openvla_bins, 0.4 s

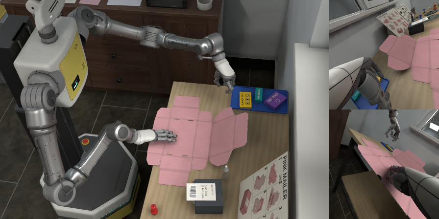R -57 170 1903, 21 61 77, 93 -36 3, 36, tips 32 109 95, 29 154 105, 5 167 108, -19 156 106. L 278 -96 1950, 1 73 68, -61 -54 58, 26, tips 15 -21 122, 17 -80 124, 6 -47 81, -11 -44 72. Base. Camera 2259, -6 -65 -76

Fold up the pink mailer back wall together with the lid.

128 128 128 128 128 128 50 129 129 127 128 128 128 128 127 130 128 128 127 134 126 153 126 177 152 64 128 128 128 128 128 128 128 128 128 128 128 128 128 128 128
